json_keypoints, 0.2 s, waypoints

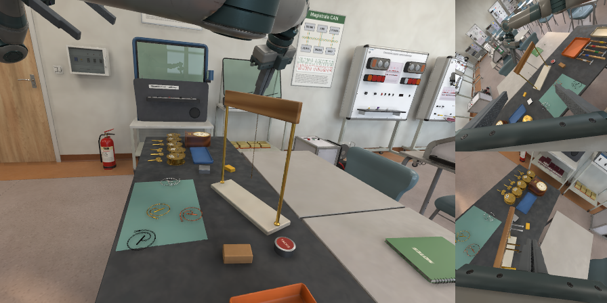R 833 -382 368, 38 39 -84, 89 -41 21, 3. L 522 -8 528, 45 -67 -59, -88 -21 -43, 128. Camera 124 -671 424, 83 46 -33, 50 -86 7
{"right": {"points": [787.3, -428.8, 468.7, 822.8, -376.8, 365.9, 842.9, -386.2, 370.6]}, "left": {"points": [468.0, 72.9, 599.0, 457.3, -23.0, 496.3, 587.0, 7.7, 560.6]}}

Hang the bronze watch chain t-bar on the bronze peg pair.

{"right": {"points": [785.8, -426.4, 468.4, 819.8, -373.9, 365.5, 837.6, -382.2, 369.1]}, "left": {"points": [468.0, 73.2, 598.8, 457.3, -22.9, 496.2, 586.9, 7.9, 560.7]}}
